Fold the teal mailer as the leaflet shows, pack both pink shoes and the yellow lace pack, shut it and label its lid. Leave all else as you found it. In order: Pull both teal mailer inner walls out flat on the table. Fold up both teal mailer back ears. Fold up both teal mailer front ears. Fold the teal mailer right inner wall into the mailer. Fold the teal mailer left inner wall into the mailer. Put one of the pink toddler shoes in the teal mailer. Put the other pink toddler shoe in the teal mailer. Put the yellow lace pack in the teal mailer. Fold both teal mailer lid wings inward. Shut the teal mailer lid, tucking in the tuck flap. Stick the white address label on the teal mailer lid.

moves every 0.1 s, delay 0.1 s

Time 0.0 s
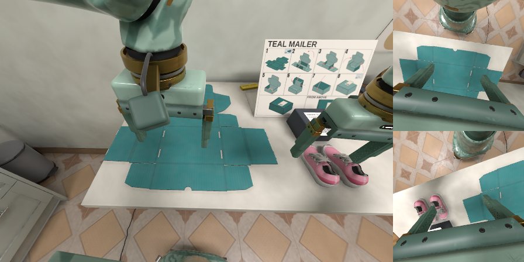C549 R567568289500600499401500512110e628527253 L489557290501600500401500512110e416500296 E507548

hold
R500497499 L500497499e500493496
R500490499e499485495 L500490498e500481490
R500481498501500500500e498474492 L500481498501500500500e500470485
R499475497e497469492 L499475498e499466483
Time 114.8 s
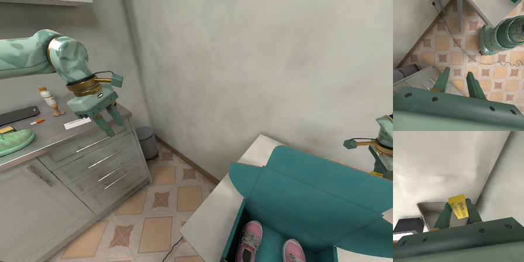C538 R649605319538592489537496593034e633540254 L436571338517598503482506402040e385517277 E500538

R448479513500497506500
R448479513500497506500e491486517 Le500500500
R448479512500497506500
R452480511500497506500
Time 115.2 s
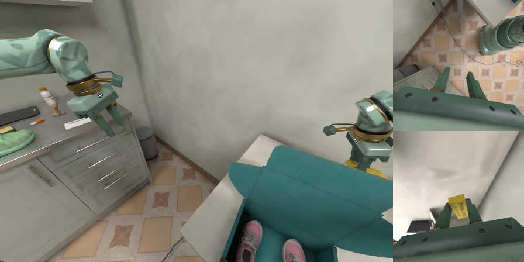C538 R627597325531595491533498594034e630535261 L436571338517598503482506402040e385517277 E500538

R469488507
R488495502
R498499499500500501500
hold
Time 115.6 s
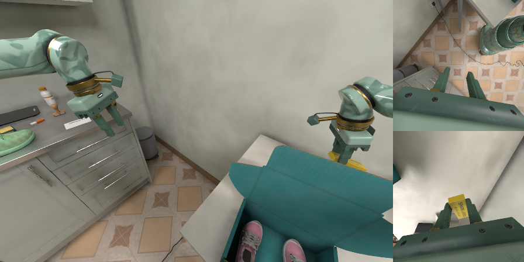C538 R617592327527596491531500595034e628533264 L437571338517598503482506402040e385517277 E500538

hold
B496500493
B489501481
B480501466
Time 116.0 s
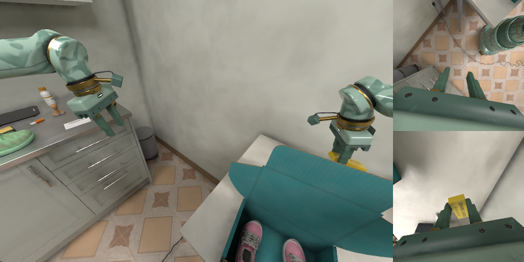C538 R617592327526596491531500595034e629533261 L437571338517598503482506402040e386517276 E500538

B472502453
B466503443
B461504434
B458504428
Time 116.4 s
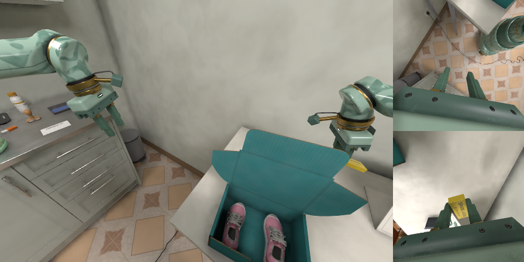C538 R617592327526596491531500595034e629533258 L436571338517598503482506402040e386517278 E500538

B456504425
B456504425
B457504427
B460504432
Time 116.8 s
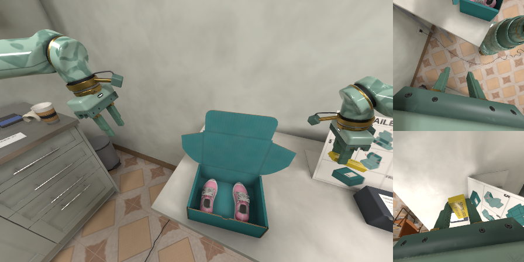C538 R617592327526596492531500595034e629533259 L436571338517598503482506402040e386517278 E500538

B464503440
B471502451
R500500501 B478501463
B486501477
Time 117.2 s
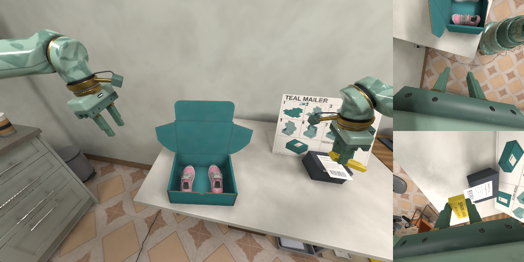C538 R617592327526596492531500595034e628533262 L436571338517598503482506402040e385517278 E500538

hold
hold
hold
hold
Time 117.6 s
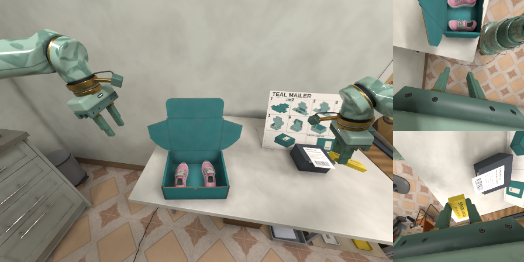C538 R617592327526596491531500595034e628533264 L437571338517598503482506402040e385517277 E500538

hold
hold
hold
hold
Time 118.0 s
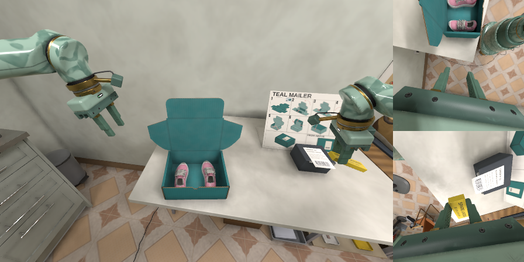C538 R617592327526596492531500595034e628533264 L436571338517598503482506402040e385517277 E500538

hold
R496500499500498500500
R474502501500488501500
R451504502501476502500
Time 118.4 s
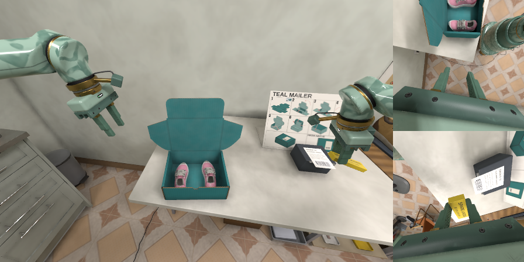C538 R615593327526596492528500596034e628533265 L436571338517598503482506402040e385517277 E500538

R439504502501471502500
R437504502501470503500
R437505502501469503500
R437506502501469503500
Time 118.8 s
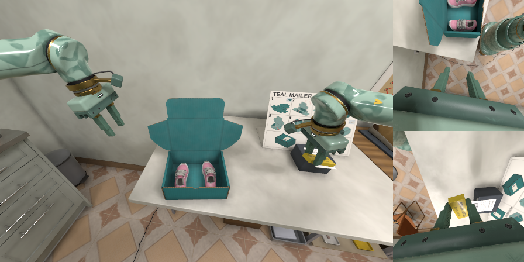C538 R590595328524597504486499599034e623532272 L437571338517598503482506402040e385517277 E500538

R436505501501470503500
R436505501500470503500
R437505501501469503500
R439506502501469502500
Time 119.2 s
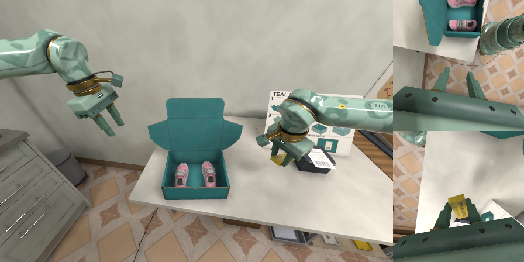C538 R564597329517598514445497583034e613532284 L436571338517598503482506402040e385517277 E500538

R440506503502472501500
R441506503503474499500
R441507503504475498500
R442507504505475497500
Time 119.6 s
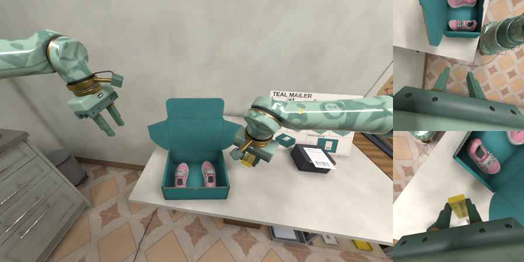C538 R538600330510597523416496555034e598532295 L436571338517598503482506402040e385517277 E500538

R443508505505475497500
R445508505504476497500
R445508504505476497500
R448510504505477497500
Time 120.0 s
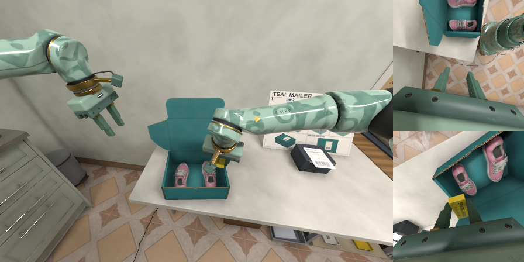C538 R515604332505595531402498522034e579533303 L436571338517598503482506402040e385517277 E500538

R460518504504482498500
R473527504502489499500
R486536505501495500500
R494540504
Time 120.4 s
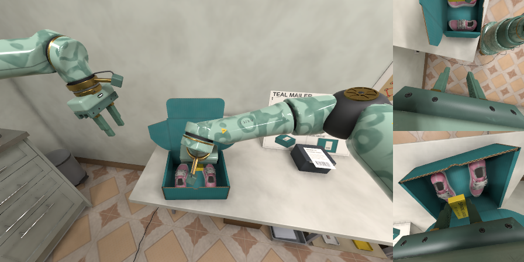C538 R500613334500594535400501500034e567540305 L437571338517598503482506402040e385517277 E500538

R498538504
R500534503
R500528501e498522499
R500522500
